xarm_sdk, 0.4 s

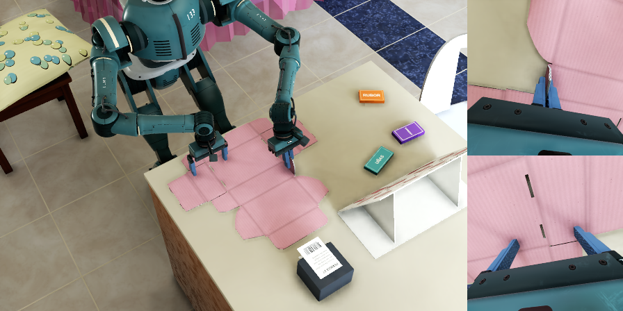R 483 -103 15, 0 0 -100, 0 -100 0, 110. L 637 118 31, 24 1 -97, 2 -100 0, 2. Base. Camera 1572 -579 1536, -55 29 -78, 52 86 -5
right.set_servo_cartesian([482.7, -102.7, 14.8, -180.0, -0.2, 0.1])
right.set_gripper_position(848)
left.set_servo_cartesian([637.2, 117.8, 31.0, 180.0, -13.9, 1.3])
left.set_gripper_position(19)
base.move(0.0, 0.0, 0.0)

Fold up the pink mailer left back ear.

right.set_servo_cartesian([482.5, -103.1, 23.1, -180.1, 0.0, 0.4])
right.set_gripper_position(850)
left.set_servo_cartesian([638.7, 119.1, 29.9, 180.1, -14.0, 1.6])
left.set_gripper_position(3)
base.move(0.0, 0.1, 0.0)
